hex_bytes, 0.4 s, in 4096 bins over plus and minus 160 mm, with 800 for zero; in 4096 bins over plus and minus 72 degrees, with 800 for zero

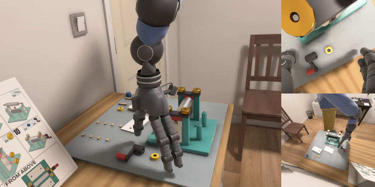R 3 373 527, -1 100 0, 50 0 -87, 152, tips 0 -91 177, 15 90 178, -15 89 178. Camera 429, -3 38 92, 100 8 0

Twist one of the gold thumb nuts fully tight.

7FD80075E80080080010980089480480077A80280077D803
